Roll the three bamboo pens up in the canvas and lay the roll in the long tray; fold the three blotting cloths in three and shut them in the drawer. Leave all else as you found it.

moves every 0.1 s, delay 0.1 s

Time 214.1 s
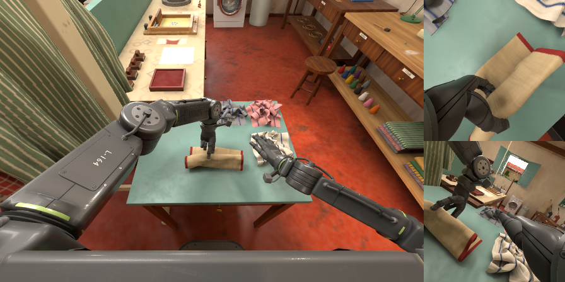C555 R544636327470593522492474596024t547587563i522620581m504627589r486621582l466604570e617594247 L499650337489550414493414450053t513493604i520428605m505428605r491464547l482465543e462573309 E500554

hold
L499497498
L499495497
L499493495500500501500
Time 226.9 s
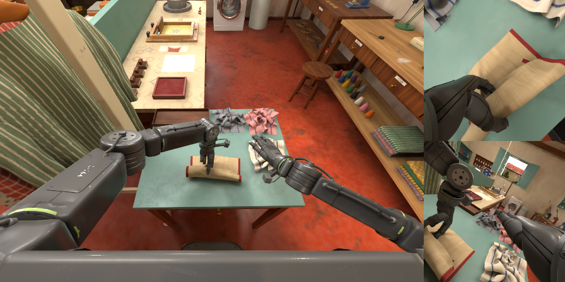C555 R544636327471593522492474596024t547587563i522620581m504627589r486621582l466604570e617595247 L499666329491562422492422438050t513491604i520428605m506429605r491464547l482465543e448588304 E500554

R479526484506505495500
R476530482507505494500
R475531482508506494500
R474531483508506494500
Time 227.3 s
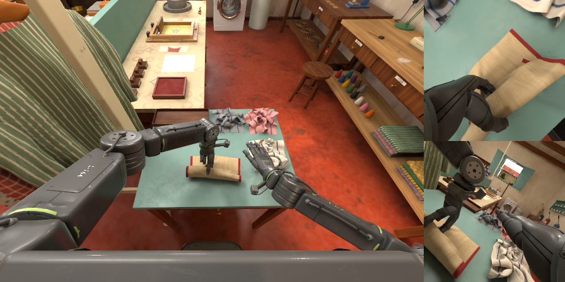C555 R539644323476593529495469595024t547587563i522620581m504627589r486621582l466604570e609605241 L499666329491562422493422438050t513491604i520428605m506429605r491464547l482465543e448588304 E500554

R474531483507506494500e461529477
R474531483506506494500e461526480
R474531483506506494500e460523481
R473530484506507494500e458521482
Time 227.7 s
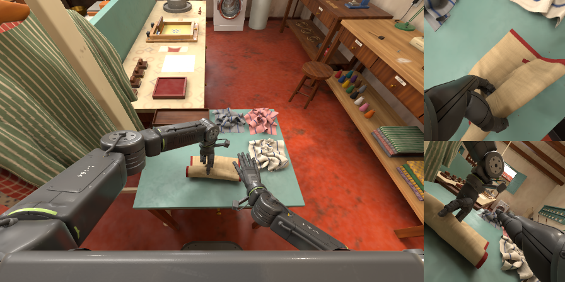C555 R530655318485591538499461592024t547587563i522620581m504627589r486621582l466604570e596616233 L499666329491562422493422438050t513491604i520428605m506429605r491464547l482465543e448588304 E500554

R473529485505507495500
R476525487504506495500
R481519489503505496500
R488511493
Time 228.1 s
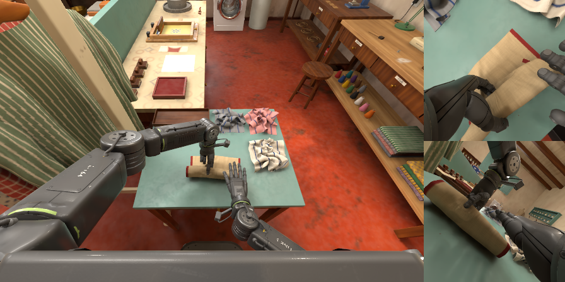C555 R521666313495589545504455589024t547587563i522620581m504627589r486621582l466604570e582622227 L499666329491562422492422438050t513491604i520428605m506429605r491464547l482465543e448588304 E500554

hold
hold
R500500499
hold
